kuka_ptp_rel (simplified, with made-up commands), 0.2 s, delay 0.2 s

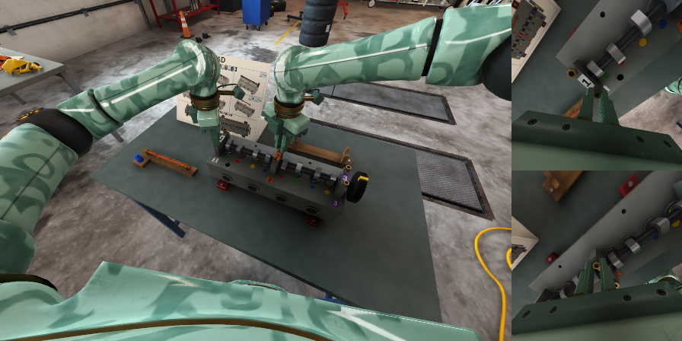R joints 115 6 -119 80 138 -81 131, 498 -10 166, 0 0 -100, -67 -74 0, 12. L joints 79 37 -68 97 124 -129 -149, 497 189 166, 0 0 -100, -95 -30 0, 12. Torso joints 353. Base. Camera 133 12 530, 59 9 -80, 15 -99 0

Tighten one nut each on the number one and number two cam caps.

R: PTP_REL {A1 -0.10, A2 0.29, A3 0.02, A4 0.04, A5 0.20, A6 0.07, A7 0.07}
R: GRIP(24.2)
L: GRIP(24.2)
